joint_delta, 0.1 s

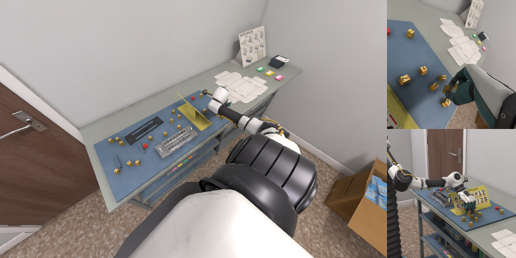R joints -5 53 84 16 -73 78, 356 -649 924, -3 -2 -100, 27 -96 1, 3, tips 15 34 124, 16 60 125, 6 44 67, -10 41 59, -21 40 53. Torso joints 453. Base. Head -46 53. Camera 42 -61 1548, 42 -43 -80, -72 -70 0

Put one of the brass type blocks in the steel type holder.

R515489589471433431497t501512496i502489496m500500498r500501498l500501498 B500500500
